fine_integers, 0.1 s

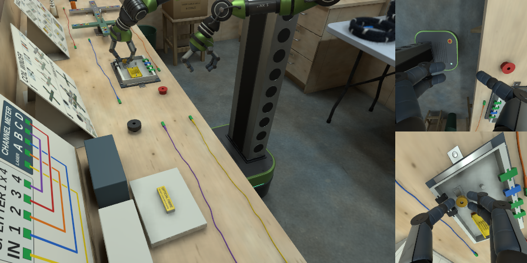R 512 -133 45, 0 -2 -100, -91 41 0, 22, tips 0 -20 145, 12 19 147, -12 19 147. L 272 152 92, 0 0 -100, 100 -9 0, 52, tips 0 35 132, 12 -34 133, -12 -34 133. Base. Camera 710 1116 657, -32 -70 -64, -92 39 4
51204,-13275,4501,16986,-26291,173,2211,0,-2026,14536,1152,1884,14666,-1151,1904,14684,27243,15227,9245,23187,21192,3,5173,0,3499,13212,1152,-3403,13312,-1152,-3366,13350,0,0,0

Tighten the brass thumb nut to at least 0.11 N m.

51273,-13250,4501,17172,-26271,160,1498,0,-1526,14536,1152,1384,14666,-1151,1304,14684,27275,15263,9233,23182,21192,-8,5173,0,3499,13212,1151,-3403,13312,-1151,-3366,13350,0,1,-1
